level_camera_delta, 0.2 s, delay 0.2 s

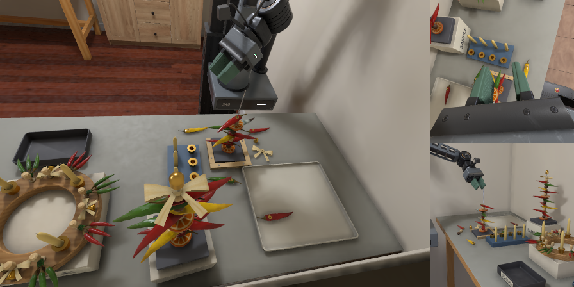R 50 290 461, -60 71 -38, -53 1 85, 32. Base. Camera 1392, 10 78 61, 99 -13 0

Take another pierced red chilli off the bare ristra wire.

R562481467500492500500 B500500500
